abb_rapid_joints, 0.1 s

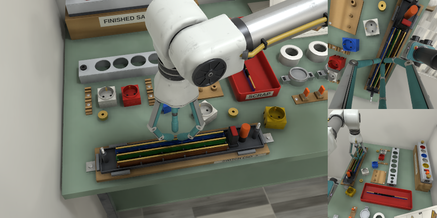R joints 111 25 -96 123 99 -84 -69, 475 27 59, 0 0 -100, -97 25 0, 10, tips 0 -11 199, 9 6 200, -9 6 199. Torso joints 243. Camera 125 138 645, 58 -14 -80, -27 -96 -2
MoveAbsJ [110.6,24.8,-95.7,123.0,99.0,-83.7,-68.7], vmax, fine, tool0;
g_MoveTo 9.7;
Set_thumb [0.0,-11.4,199.0];
Set_index [9.5,6.0,199.5];
Set_middle [-9.2,6.3,198.8];
Set_torso [243.1];

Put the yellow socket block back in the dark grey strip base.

MoveAbsJ [114.0,31.4,-96.7,126.3,101.8,-83.6,-44.3], vmax, fine, tool0;
g_MoveTo 10.7;
Set_thumb [0.0,-11.5,199.2];
Set_index [10.1,6.1,199.8];
Set_middle [-10.6,6.6,199.6];
